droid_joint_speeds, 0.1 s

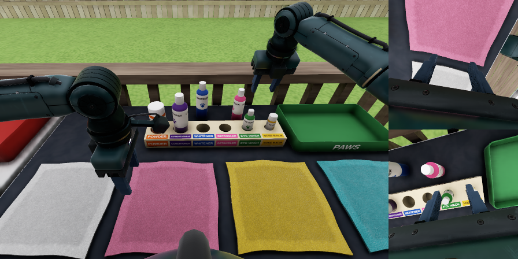R joints 87 29 -72 64 72 -90 31, 644 -219 183, 28 0 -96, 3 -100 1, 48. L joints 94 45 -91 125 93 -90 -10, 355 142 129, 0 0 -100, -100 0 0, 60. Torso joints 347. Base. Head 0 42. Camera 113 0 482, 74 0 -67, 0 -100 0

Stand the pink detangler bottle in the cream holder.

[0.08, -0.29, 0.02, -0.32, -0.10, 0.19, -0.21, 0.56, 0.00, 0.00, 0.00, 0.00, 0.00, 0.00, 0.00, 0.45, 0.000, 0.000, 0.000, 0.00, 0.00, 0.00]
